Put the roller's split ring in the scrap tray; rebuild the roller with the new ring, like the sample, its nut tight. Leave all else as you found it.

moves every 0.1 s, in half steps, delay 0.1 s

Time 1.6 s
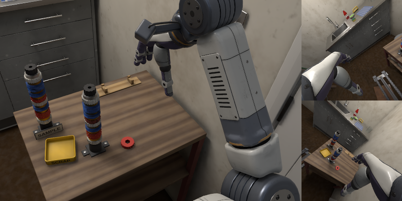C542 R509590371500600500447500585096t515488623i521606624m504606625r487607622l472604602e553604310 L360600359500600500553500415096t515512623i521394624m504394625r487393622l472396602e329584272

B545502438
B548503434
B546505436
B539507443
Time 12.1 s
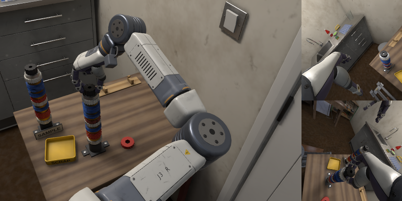C542 R466633405500600500400500501027t515525624i524567625m506566625r490540558l478540553e532610344 L386600403500600500526500403096t515512623i521394624m504394625r487393622l472396602e332584330

Rt500499500i500501500m500501500r500499502l500499501
Rt500497500i500503500m500503500
Rt500495500i500504500m500505500
Rt500492500i500508500m500509500r500500502l501500502
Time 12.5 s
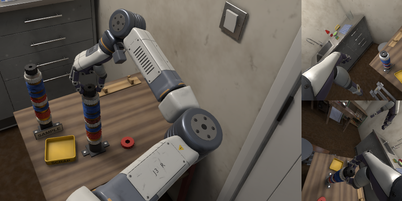C542 R466632405499600500400499493032t516523624i524570626m506569625r490539559l478539554e530610346 L386600403500600500526500403096t515512623i521394624m504394625r487393622l472396602e332584330

Rt500495501i499506500m500509500l501499502
Rt500498500m500505500r500501504l501499503
Rm501500500r500501504l500500502
Rl500500502
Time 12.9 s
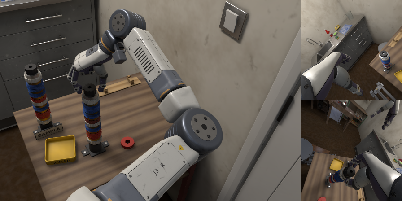C542 R466632405500600500400500493045t516517624i524577626m506578625r490540562l479538556e530610346 L386600403500600500526500403096t515512623i521394624m504394625r487393622l472396602e332584330

Rm500499500r500500502l500500502
Rr500500502
Rt499499500
R498500501500502500500l500501501
R492500501500514500500
R484498502500528500500
